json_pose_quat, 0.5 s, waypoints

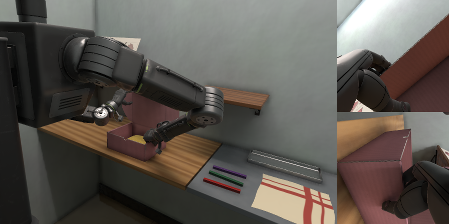R 515 -115 67, 65 11 -75, -2 99 13, 4, tips 12 28 105, 18 45 106, 1 45 105, -11 47 102, -24 40 92. L 577 54 269, 98 -12 -14, -14 7 -99, 53, tips 13 -7 104, 18 -73 105, 3 -72 105, -10 -72 102, -22 -77 91. Base. Camera -332 -563 528, 87 39 -29, 42 -90 7
{"right": {"position": [0.515, -0.115, 0.067], "rotation": [0.345, 0.014, 0.936, 0.064], "gripper": 0.004, "thumb": [0.012, 0.028, 0.105], "index": [0.018, 0.045, 0.106], "middle": [0.001, 0.045, 0.105], "ring": [-0.011, 0.047, 0.102], "little": [-0.024, 0.040, 0.092]}, "left": {"position": [0.577, 0.054, 0.269], "rotation": [0.445, -0.487, 0.578, -0.480], "gripper": 0.053, "thumb": [0.013, -0.007, 0.104], "index": [0.018, -0.073, 0.105], "middle": [0.003, -0.072, 0.105], "ring": [-0.010, -0.072, 0.102], "little": [-0.022, -0.077, 0.091]}, "base": [0.000, 0.000, 0.000]}

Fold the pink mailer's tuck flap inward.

{"right": {"position": [0.514, -0.114, 0.067], "rotation": [0.345, 0.015, 0.936, 0.065], "gripper": 0.000, "thumb": [0.015, 0.048, 0.097], "index": [0.017, 0.037, 0.102], "middle": [0.004, 0.034, 0.099], "ring": [-0.010, 0.046, 0.101]}, "left": {"position": [0.565, 0.063, 0.268], "rotation": [0.441, -0.471, 0.603, -0.469], "gripper": 0.052, "index": [0.018, -0.072, 0.105], "little": [-0.023, -0.074, 0.092]}, "base": [0.000, 0.001, 0.000]}
